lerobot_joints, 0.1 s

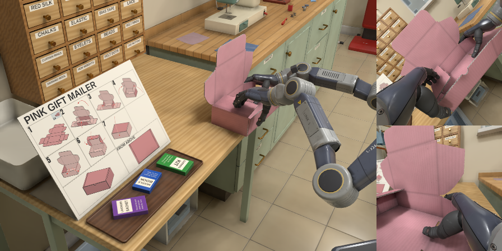R joints 22 41 -30 54 83 -39 -25, 698 -111 821, 25 73 -64, 92 2 39, 74, tips 31 8 125, 21 98 125, 4 97 126, -12 92 122, -27 93 108. L joints 36 50 -69 97 22 -61 25, 599 90 880, 35 -2 -94, -87 36 -33, 79, tips 15 -1 125, 21 -98 124, 4 -92 125, -13 -93 122, -27 -93 108. Torso joints 497. Base. Camera 171 1157 1554, 45 -71 -54, -84 -54 0
{"right_j1.pos": 22.3, "right_j2.pos": 40.8, "right_j3.pos": -30.4, "right_j4.pos": 53.6, "right_j5.pos": 83.2, "right_j6.pos": -39.3, "right_j7.pos": -25.0, "right_grip.pos": 77, "right_thumb_x.pos": 31.3, "right_thumb_y.pos": 8.2, "right_thumb_z.pos": 125.4, "right_index_x.pos": 21.1, "right_index_y.pos": 98.0, "right_index_z.pos": 125.0, "right_middle_x.pos": 4.3, "right_middle_y.pos": 96.8, "right_middle_z.pos": 125.7, "right_ring_x.pos": -12.4, "right_ring_y.pos": 91.9, "right_ring_z.pos": 121.8, "right_little_x.pos": -27.3, "right_little_y.pos": 93.3, "right_little_z.pos": 107.7, "left_j1.pos": 36.1, "left_j2.pos": 50.4, "left_j3.pos": -69.0, "left_j4.pos": 97.2, "left_j5.pos": 21.9, "left_j6.pos": -61.0, "left_j7.pos": 24.7, "left_grip.pos": 82, "left_thumb_x.pos": 14.9, "left_thumb_y.pos": -1.0, "left_thumb_z.pos": 124.6, "left_index_x.pos": 20.8, "left_index_y.pos": -97.9, "left_index_z.pos": 124.5, "left_middle_x.pos": 4.0, "left_middle_y.pos": -92.3, "left_middle_z.pos": 125.2, "left_ring_x.pos": -12.6, "left_ring_y.pos": -92.9, "left_ring_z.pos": 121.8, "left_little_x.pos": -27.0, "left_little_y.pos": -92.9, "left_little_z.pos": 107.8, "t1.pos": 496.7, "forward.pos": 0.0, "left.pos": 0.0, "turn_left.pos": 0.0}

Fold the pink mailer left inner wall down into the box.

{"right_j1.pos": 21.5, "right_j2.pos": 40.1, "right_j3.pos": -30.2, "right_j4.pos": 52.1, "right_j5.pos": 84.1, "right_j6.pos": -38.6, "right_j7.pos": -28.4, "right_grip.pos": 89, "right_thumb_x.pos": 14.9, "right_thumb_y.pos": -3.2, "right_thumb_z.pos": 125.3, "right_index_x.pos": 20.8, "right_index_y.pos": 95.8, "right_index_z.pos": 125.8, "right_middle_x.pos": 4.3, "right_middle_y.pos": 96.2, "right_middle_z.pos": 125.7, "right_ring_x.pos": -12.5, "right_ring_y.pos": 92.0, "right_ring_z.pos": 121.8, "right_little_x.pos": -27.3, "right_little_y.pos": 93.4, "right_little_z.pos": 107.9, "left_j1.pos": 38.0, "left_j2.pos": 52.8, "left_j3.pos": -69.1, "left_j4.pos": 94.9, "left_j5.pos": 31.5, "left_j6.pos": -57.9, "left_j7.pos": 16.6, "left_grip.pos": 81, "left_thumb_x.pos": 15.0, "left_thumb_y.pos": -1.1, "left_thumb_z.pos": 124.6, "left_index_x.pos": 20.8, "left_index_y.pos": -93.9, "left_index_z.pos": 125.5, "left_middle_x.pos": 4.2, "left_middle_y.pos": -92.4, "left_middle_z.pos": 125.5, "left_ring_x.pos": -12.6, "left_ring_y.pos": -93.1, "left_ring_z.pos": 121.8, "left_little_x.pos": -27.2, "left_little_y.pos": -94.4, "left_little_z.pos": 107.2, "t1.pos": 495.9, "forward.pos": -0.1, "left.pos": 0.2, "turn_left.pos": 0.0}
